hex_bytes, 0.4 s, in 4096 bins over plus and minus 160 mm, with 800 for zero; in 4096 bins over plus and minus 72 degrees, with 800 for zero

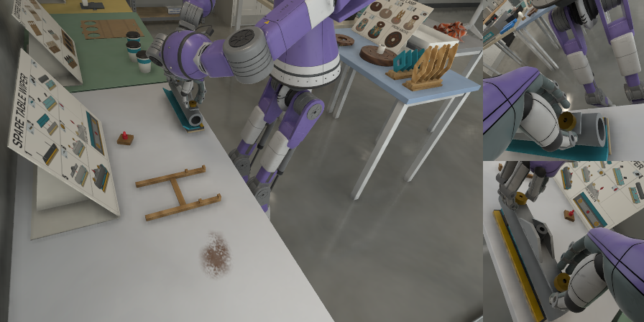R -172 556 1065, 0 100 1, -47 1 -88, 37, tips 15 21 124, 24 73 125, 6 74 125, -10 41 61. L -100 555 904, 0 100 -1, -60 -1 -80, 37, tips 15 -21 124, 24 -74 125, 6 -73 125, -10 -42 60. Base. Camera 1428, 8 66 75, 99 -11 0

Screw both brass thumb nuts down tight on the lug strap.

7F27F98008077F94729898008008008008008008037F380080080A8268097FE8047FD7FD46E98D80980C801800800800800800800801815844800800800
